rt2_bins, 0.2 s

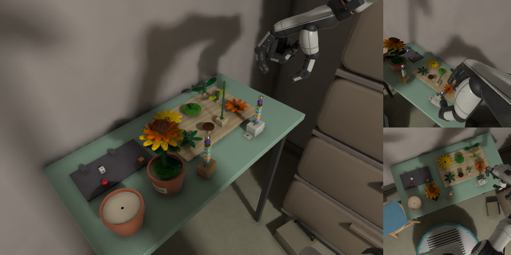R 480 -408 993, -3 23 -97, 98 22 2, 35, tips 21 28 163, 22 106 165, 9 62 105, -14 58 93, -30 56 85. Base. Camera 156 181 1368, 57 -48 -67, -65 -76 -2

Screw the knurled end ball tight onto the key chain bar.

0 121 127 139 138 132 115 190 128 128 128 128 128 128 128 128 128 128 128 128 128 128 128 128 128 128
